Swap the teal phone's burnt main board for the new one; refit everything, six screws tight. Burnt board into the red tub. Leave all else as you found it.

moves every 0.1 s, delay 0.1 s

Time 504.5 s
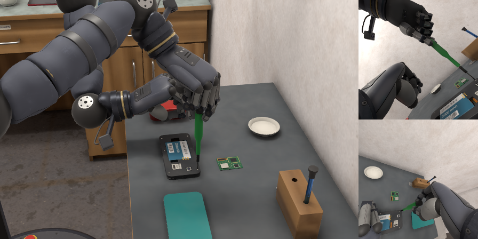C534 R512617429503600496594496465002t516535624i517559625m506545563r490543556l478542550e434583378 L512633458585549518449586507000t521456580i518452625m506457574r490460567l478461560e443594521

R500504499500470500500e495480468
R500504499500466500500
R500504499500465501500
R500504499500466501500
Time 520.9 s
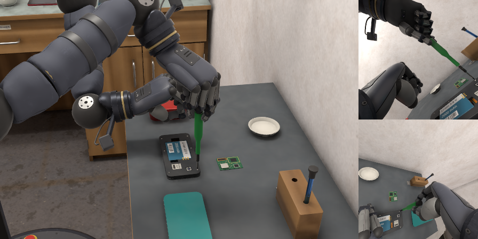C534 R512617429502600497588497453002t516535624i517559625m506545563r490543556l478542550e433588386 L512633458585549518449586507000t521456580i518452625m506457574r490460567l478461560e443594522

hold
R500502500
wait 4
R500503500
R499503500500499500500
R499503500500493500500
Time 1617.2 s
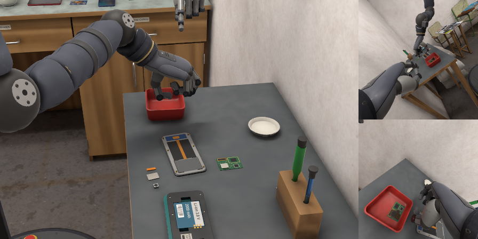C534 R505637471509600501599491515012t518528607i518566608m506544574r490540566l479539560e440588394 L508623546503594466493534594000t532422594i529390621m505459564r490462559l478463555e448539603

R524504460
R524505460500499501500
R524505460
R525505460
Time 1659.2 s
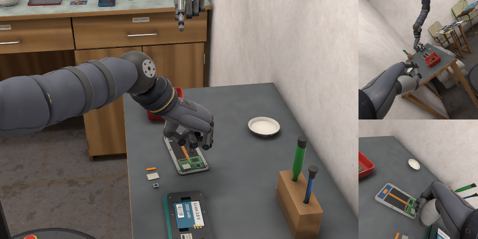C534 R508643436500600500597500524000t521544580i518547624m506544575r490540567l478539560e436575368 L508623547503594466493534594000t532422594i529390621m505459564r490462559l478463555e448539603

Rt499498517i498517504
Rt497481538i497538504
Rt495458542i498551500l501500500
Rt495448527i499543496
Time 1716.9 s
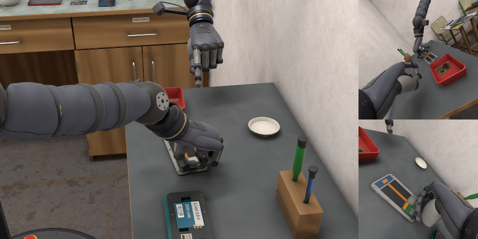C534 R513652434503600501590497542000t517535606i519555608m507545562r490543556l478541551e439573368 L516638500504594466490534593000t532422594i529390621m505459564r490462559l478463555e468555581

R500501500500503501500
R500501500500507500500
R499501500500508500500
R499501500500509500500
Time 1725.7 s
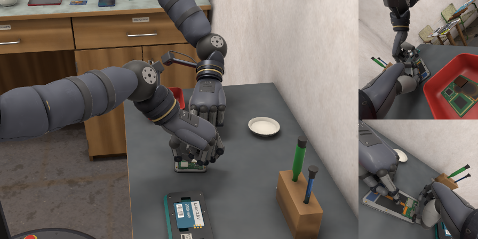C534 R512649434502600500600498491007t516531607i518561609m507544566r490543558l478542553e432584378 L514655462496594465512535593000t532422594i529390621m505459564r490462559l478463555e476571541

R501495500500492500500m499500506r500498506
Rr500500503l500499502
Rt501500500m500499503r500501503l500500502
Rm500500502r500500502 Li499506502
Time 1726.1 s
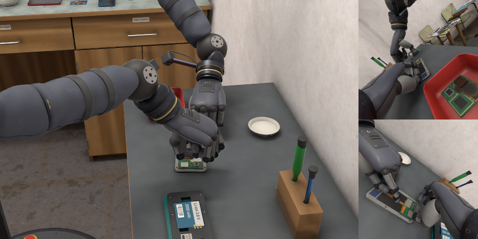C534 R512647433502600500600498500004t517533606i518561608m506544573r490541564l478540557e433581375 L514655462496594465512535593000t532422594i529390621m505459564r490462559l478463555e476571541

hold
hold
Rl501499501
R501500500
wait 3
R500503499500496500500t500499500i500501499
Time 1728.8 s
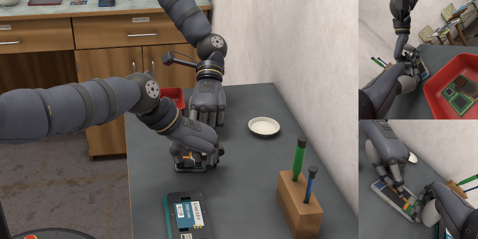C534 R512652434502600500599497513005t518533606i518562607m506544574r490541566l479539560e434580374 L514655462496594465512535593000t532422594i529390621m505459564r490462559l478463555e476571541

R501501499i500495500
Ri501494500
Rt500497500i501494500
Ri501495500
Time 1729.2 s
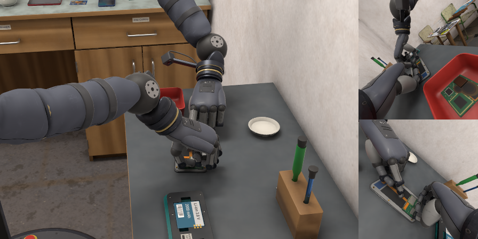C534 R512652433502600500599498513000t518536607i519556608m506544574r490541566l479539560e434580374 L514655462496594465512535593000t532422594i528390621m505459564r490462559l478463555e476571541

R501502500t500500498i500498498 Li500507502
Rt500504498i500497497m500500498r500500499l500501498
Ri500497497m500500497r500500498l500500498
Ri501496498r500500497l500500498
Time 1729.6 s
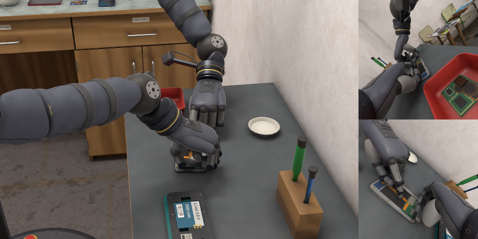C534 R512652433502600500599498513000t518535605i519555608m506544573r490541565l479539559e434580374 L514655462495594465512535593000t532422594i529390621m505459564r490462559l478463555e476571541

Rt500504499i501495498m500500497r500500497l500500498
Ri501494497m500500497r500500497l500501498 Li499507503
Rt500505498m500500497l500501498
Rt500506497i501493496m500500497r500501498l500501498
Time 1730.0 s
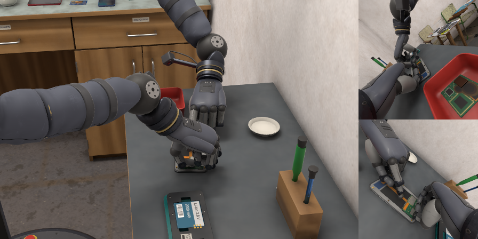C534 R512652433503600500599497513000t518535606i519555608m506544569r490541562l479540556e434580374 L514655462496594465512535593000t532422594i529390621m505459564r490462559l478463555e476571541

Rt501507497i502492496l500501498
R500500500 Li499507502
Rt501508497i502491495m500500498r499501498l500500498
Rt500509496i501491494m500501498l500500498
L500504502
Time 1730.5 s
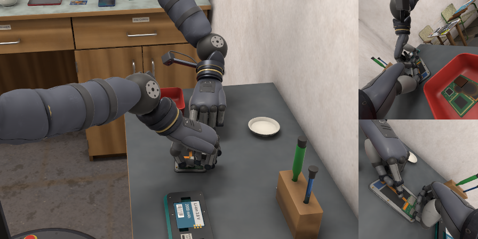C534 R512652433502600500599498513000t518535606i520554608m506544567r490542560l478541554e434580374 L514655462495593465512535593000t532422594i529390622m505459564r490462559l478463555e476571541

Rt500510495i500490493m500501498r500501498l500501499
hold
R501500500
R500499501
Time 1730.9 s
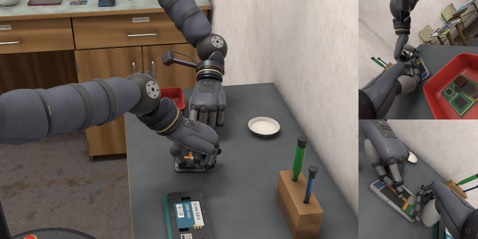C534 R512652433502600500599498512000t518535606i523554608m506545564r490543557l478542552e434580374 L514655462495593465512536593000t532422594i529390621m505459564r490462559l478463555e476571541

hold
Rt501511494i498489493m500500499r500500499l500500499 Li498506502
hold
hold
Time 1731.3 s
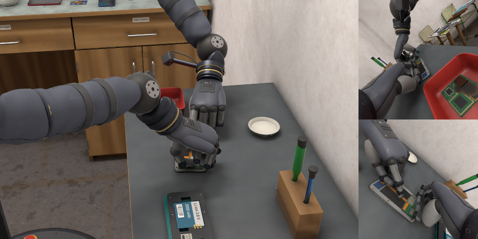C534 R512652434502600501599498513000t517535606i520554608m506545563r490543557l478542551e434580374 L514655462495593465512536593000t532422594i529390621m505459564r490462559l478463555e476571541

R501499499
L501504501i499507502
hold
R501499499
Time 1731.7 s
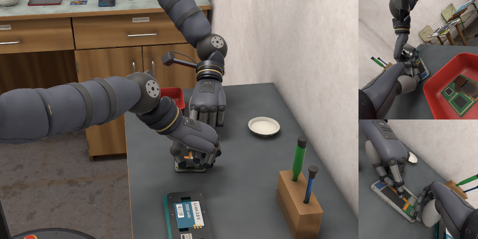C534 R512652434502600500599498513000t517535607i519554608m506545563r490543556l478542551e434580374 L514656462495593465512536593000t532422594i529390621m505459564r490462559l478463555e476571541

L500504502
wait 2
R500498499 Li499508503
hold
L500504502
R501498500
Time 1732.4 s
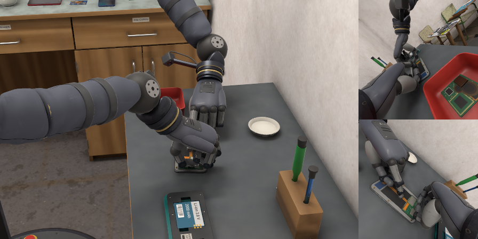C534 R512652433502600500599498513000t517535607i519554609m506545563r490543556l478542551e434580373 L514656462495593465512536593000t532422594i528389621m505459564r490462559l478463555e476571541

Li500509503
Li500510503
hold
R500498500 Li499510504
hold
R500498500 Li499510504
Rt504512493i502490493
Li499511503
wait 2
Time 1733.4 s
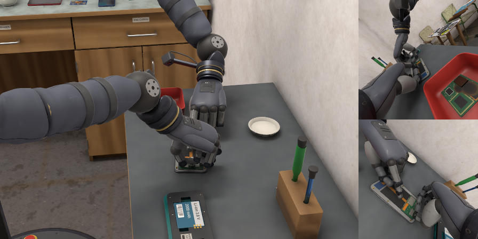C534 R512651433503600500599497513000t518535606i521554608m506545563r490543556l478542551e434580373 L514655462495593464512536593000t532422594i529390622m505459564r490462559l478463555e476571541

hold
hold
hold
R499501500 Li500509503
hold
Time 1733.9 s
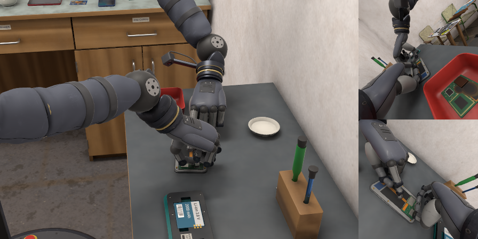C534 R512651433503600500599497513000t519535606i521554608m506545563r490543556l478542551e434580373 L514655461495593464512536593000t532422594i529390621m505459564r490462559l478463555e476571541

hold
hold
R500500501t502510494i499491494 Li499509502
R500499501t502509495i499492495
Rt502508495i500493495
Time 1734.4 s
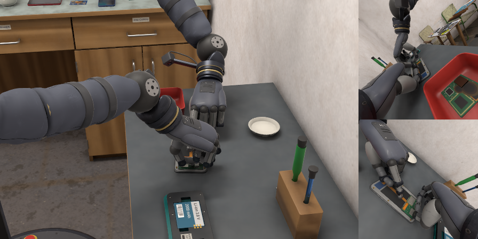C534 R512651433502600500599498513000t519535606i519554608m506545563r490543556l478542551e434580373 L514655461495593464512536593000t532422594i529390621m505459564r490462559l478463555e476571541

Ri501493496 Li499509503
Rt501508496i501494497 Li499510503
hold
Li499510503
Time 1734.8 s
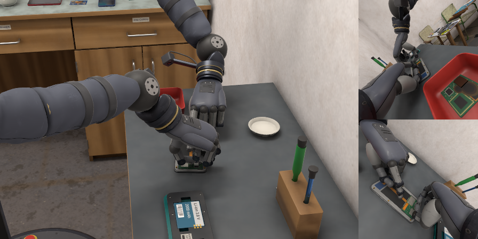C534 R512651434502600500599497513000t519535606i519554608m506545563r490543556l478542551e434580373 L514656462495593465512536593000t532422594i529390621m505459564r490462559l478463555e476571541

Rt500507496
R501500499
hold
hold
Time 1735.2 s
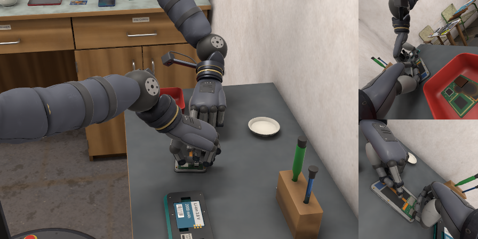C534 R512651433502600500599497513000t519535606i519555609m506545563r490543556l478542551e434580373 L514655461495593465512536593000t532422594i529391621m505459564r490462559l478463555e476571541

R501499500 Li499510504
hold
R501500500
R500501500500503500500 Li499509503
R500501500500508500500
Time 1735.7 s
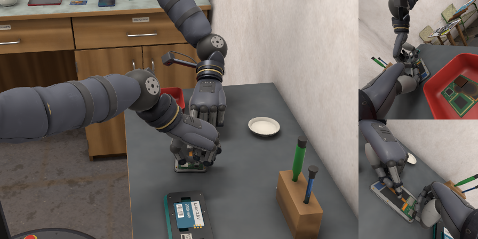C534 R512650433503600500599497513000t519535606i519555609m506545563r490543556l478542551e434580373 L514655462495593464512536593000t532422594i529391622m505459564r490462559l478463555e476571541

R500500500500512500500
R500500500500514500500
R500500500500511500500e499506508 Li499508502
R500500500500506500500
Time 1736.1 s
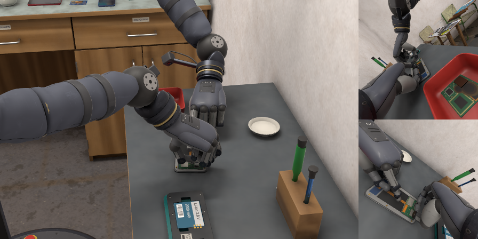C534 R512650433503600500600497497000t519535606i519555609m506545563r490543556l478542551e432583377 L514655462495593464512536593000t532422594i529391622m505459564r490462559l478463555e476571541

hold
hold
R501501500501496499500
R501501500503493497500
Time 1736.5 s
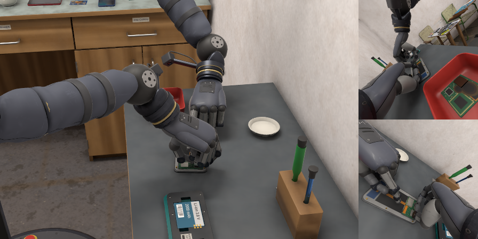C534 R512650433503600500600497492000t519535606i519555609m506545563r490543556l478542551e432584377 L514655461495593464512536593000t532422594i529390621m505459564r490462559l478463555e476571541

R500501499503492496500
R499502500503493497500 Li500508503
R500502500502496498500
hold
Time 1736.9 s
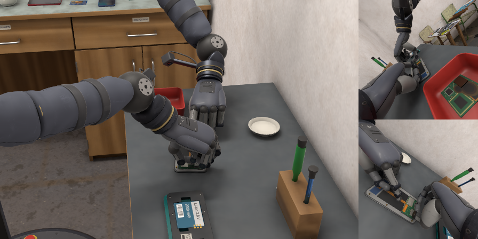C534 R512651433507600504600493502000t519535606i519555609m506545563r490543556l478542551e430582374 L514655461495593465512536593000t532422594i529390621m505459564r490462559l478463555e476571541

hold
hold
hold
R500501500
hold
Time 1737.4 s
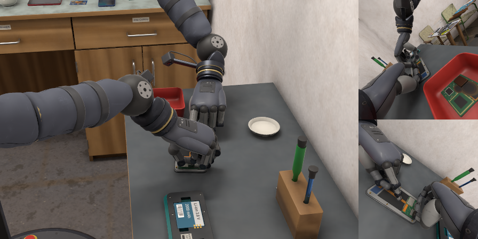C534 R512651433508600505600492503000t519535606i519555609m506545563r490543556l478542551e430582374 L514655462495593464512536593000t532422594i529390621m505459564r490462559l478463555e476571541

hold
hold
Rt500503498i501497498 Li499509502
Rt500500501i500499500
Rt500498500i500502500
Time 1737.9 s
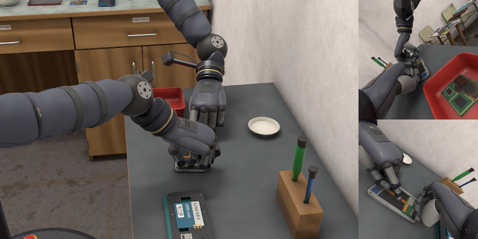C534 R512651433508600505600492503000t519535606i519555609m506545563r490543556l478542551e430582374 L514655462495593464512536593000t532422594i529390621m505459564r490462559l478463555e476571541

Rt500497500i499503500
Rt500496500i499505500 Li499509503
Rt499499500i499506500m500499503r500499502l501499502
Rt499501500i499504499m500500506r500497504l501498503 Li499510503
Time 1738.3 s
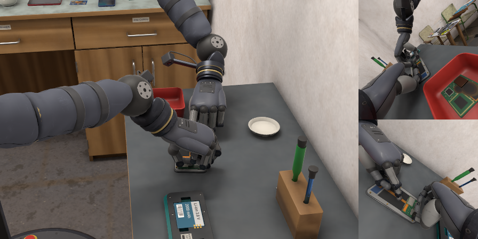C534 R512651433508600505600492503005t519532606i518558609m506545563r490543556l478542551e430582374 L514656461495593465512536593000t532422594i529390621m505459564r490462559l478463555e476571541

Ri500502499m500500506r500498506l501498506 Li499509503
Rm500500506r500500504l500500504
Rm500500502r500500503l500500502
Rm500500502r500500502l500500502
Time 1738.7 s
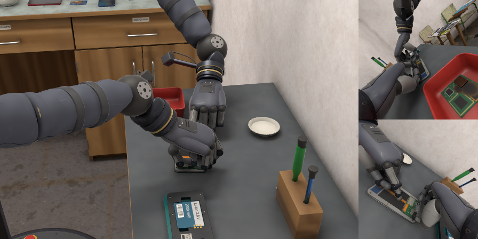C534 R512651433508600505600492503005t518533606i518561608m506544569r490540562l478540556e430582374 L514655461495593465512536593000t532422594i529391621m505459564r490462559l478463555e476571541

Rm500500502r500500502
Rr500500502
Rm500500502r500500502l500500502
Rm500500502
R501499500l501500501 Li499509504
R501497500
R501494500
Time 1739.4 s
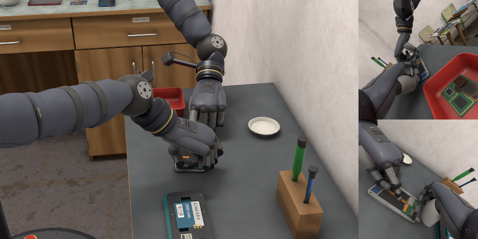C534 R512651433508600505600492503004t518533606i518561608m506544573r490541566l478539559e430582374 L514655462495593465512536593000t532422594i529390621m505459564r490462559l478463555e476571541

R500493500 Li499508503
R500492499
R501492499
R501493500
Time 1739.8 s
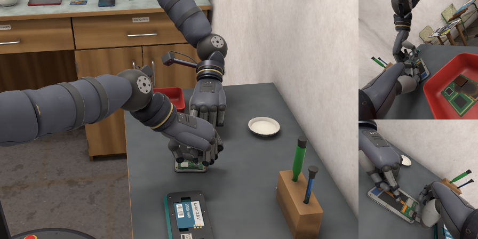C534 R512648433508600505600492503004t518533606i518561608m506544574r490541566l479540559e430581373 L514655462495593464512536593000t532422594i529390622m505459564r490462559l478463555e476571541

Li499508502
hold
Li499507502
Li499509502
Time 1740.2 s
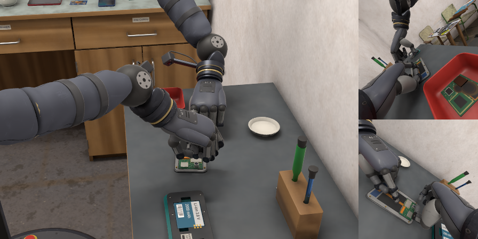C534 R512646433508600505600492503004t518533606i518561608m506544574r490541566l479540559e430581372 L514655462495593464512536593000t532422594i529390622m505459564r490462559l478463555e476571541

R501497500500501501500
R501492500498502503500
R501489500497503505500
R501488501496504506500
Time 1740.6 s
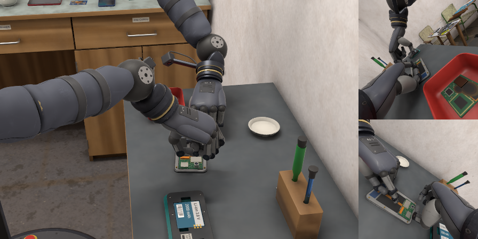C534 R512644433504600503600496500004t518533606i518561608m506544574r490541566l479540559e432580373 L514655461495593465512536593000t532422594i528391621m505459564r490462559l478463555e476571541

R501491501497503504500e510497502
hold
R500500499
Li500509503
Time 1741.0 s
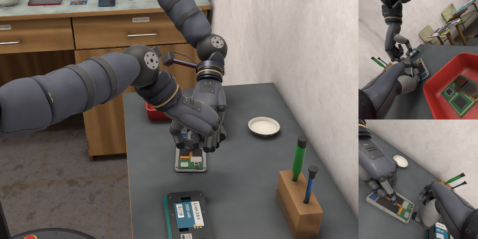C534 R512641433501600500600499498004t518533606i518561608m506544574r490541566l479540559e435579373 L514656461495593464512536593000t532422594i529390621m505459564r490462559l478463555e476571541

hold
Rt503502501i499503502m500500501
Rt523513502i498522510m499502518r500499507l500499501
Rt541529495i501553508m497526545r499507532l499500516
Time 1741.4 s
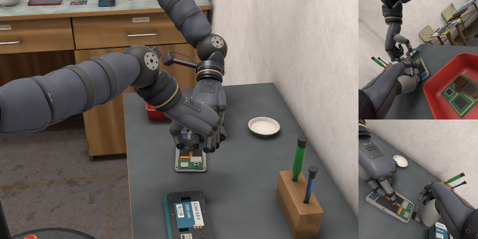C534 R512641433501600500600499498004t520534607i518563609m506544574r490540566l479540559e434579373 L514655462495593465512536593000t532422594i529390621m505459564r490462559l478463555e476571541

Rt543545482i505567495m495578545r494547554l492520540
Rt524553470i507555484m499600516r493592535l483563538
Rt500547468i508528485m501585484r494593504l479578513
Rt492528479i505510492l485563488
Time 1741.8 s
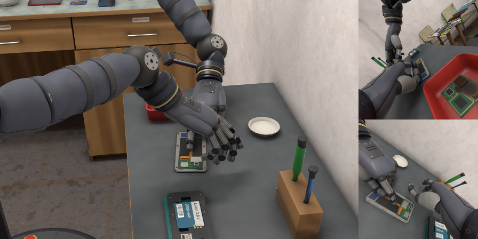C534 R512641433501600500600499498031t567591582i523636604m503639615r484620617l463592604e434579373 L514655461495593465512536593000t532422594i529390621m505459564r490462559l478463555e476571541

Rt496510490i502499502m501512490l496524488
Rt498493506i495481515m499482512r500495503l500506495 Li499509504
Rt494478514i491449525m499433520r502457517l503481511
Rt481464514i492422519m501400490r505414499l511441508
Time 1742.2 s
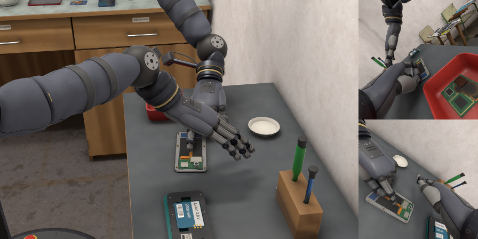C534 R512641433501600500600499498014t559595581i520619618m503628620r483627612l459614593e434579373 L514655462495593464512536593000t532422594i529390622m505459564r490462559l478463555e476571541

Rt469456503i497433508m503415456r507413462l517424481 Li499509503
Rt469463494i500459498r505445451l515442463 Li499510503
Rt480477494i501483497l509477461
Rt490488496m500499492l504497481 Li499509503
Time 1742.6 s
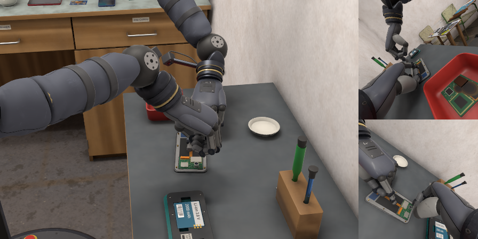C534 R512641433501600500600499498000t528552584i516554626m506544579r490541576l476539572e434579373 L514655462495593464512536593000t532422594i529391622m505459564r490462559l478463555e476571541

Rt496496499r500499494
R501503500t498498499r500500495l501500498 Li499508502
R501507500500500501500t498499499i500498499
R500511500t499499499
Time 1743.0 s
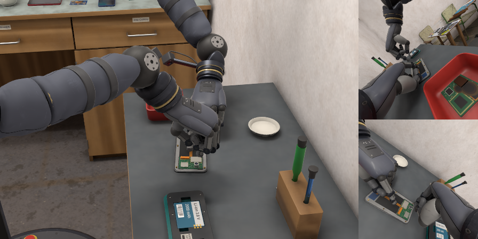C534 R512642433500600500600500498000t522545581i517550625m506544574r490540567l478538560e434580373 L514655462495593464512536593000t532422594i529391622m505459564r490462559l478463555e476571541

R500512500 Li499507502
R500509500i500499500
R500504501i500498500
Ri500499500
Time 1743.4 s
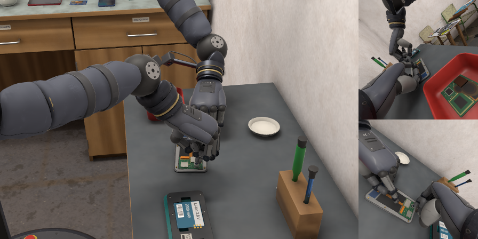C534 R512646433500600500600500498000t521544580i517548625m506544574r490540567l478538560e434581374 L514655462495593464512536593000t532422594i529390621m505459564r490462559l478463555e476571541

hold
Ri500501500
R500500500
R498500501
R497501501
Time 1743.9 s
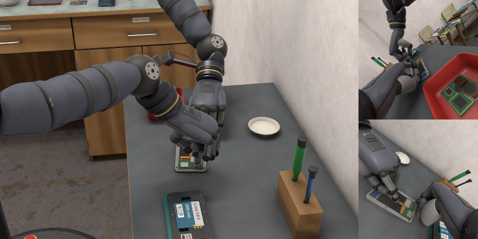C534 R512646433500600500600500498000t521544580i518546624m506544574r490540567l478538560e434581375 L514655462495593465512536593000t532422594i529390621m505459564r490462559l478463555e476571541

R498502500i500502501
Li499508502
hold
hold
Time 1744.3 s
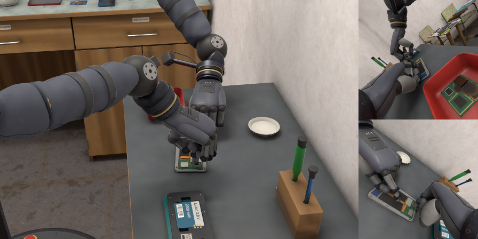C534 R511646434500600500600500498000t521544580i518547624m506544574r490540567l478538560e433581375 L514656462495593465512536593000t532422594i529390621m505459564r490462559l478463555e476571541

Ri499501500 Li499508503
Li499509503
hold
R501501500 Li500509503
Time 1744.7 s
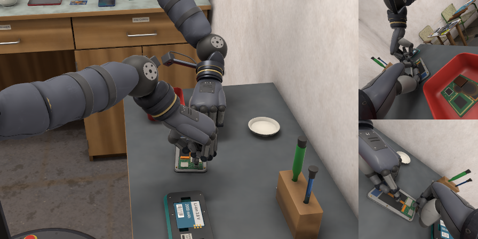C534 R511646434500600500600500498000t521544580i517546624m506544574r490540567l478538560e433581375 L514656462495593465512536593000t532422594i528390621m505459564r490462559l478463555e476571541

hold
Ri500502501
R500501500
hold
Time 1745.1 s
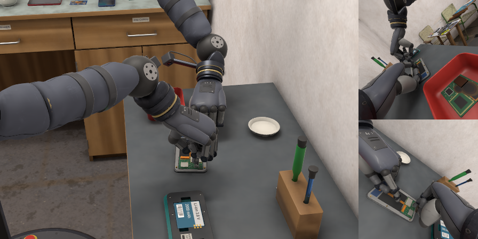C534 R511647434500600500600500498000t521544580i518546624m506544574r490540567l478538560e433581375 L514655462495593465512536593000t532422594i529390621m505459564r490462559l478463555e476571541

Ri499502501 Li499508503
hold
R501501500500502500500i499502501
R501501500500506500500
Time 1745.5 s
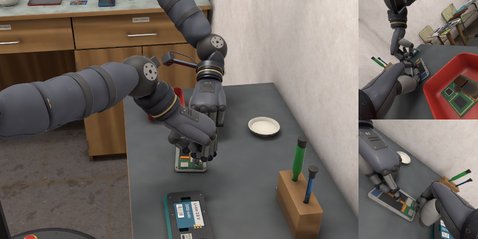C534 R511647434500600500600500498000t521544580i517547624m506544574r490540567l478538560e433581375 L514655462495593465512536593000t532422594i529390621m505459564r490462559l478463555e476571541

R500501500500508500500
R500501500500506500500
hold
hold
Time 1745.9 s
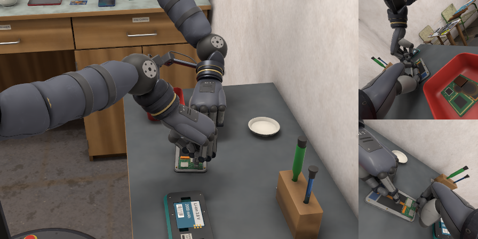C534 R511647434500600500599500489000t521544580i517547624m506544574r490540567l478538560e433583377 L514655462495593464512536593000t532422594i529390621m505459564r490462559l478463555e476571541

hold
R500501500i499503501
hold
hold
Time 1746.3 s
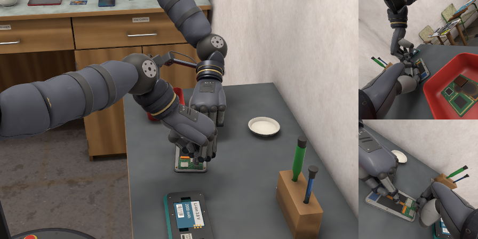C534 R511647434500600500599500489000t521544580i517547624m506544574r490540567l478538560e433583377 L514655462495593465512536593000t532422594i529390621m505459564r490462559l478463555e476571541

R499501500
hold
Ri500501500
hold
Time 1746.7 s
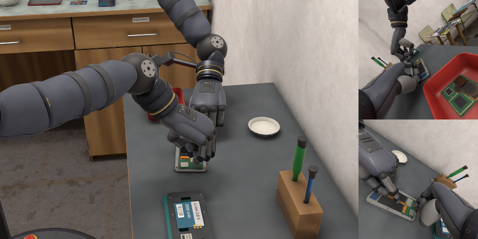C534 R510647434500600500599500489000t521544580i517549625m506544574r490540567l478538560e433583377 L514655462495593465512536593000t532422594i529390621m505459564r490462559l478463555e476571541

hold
R500500499i500499500
R501499499 Li500509503
R503498499499501499500i500497499
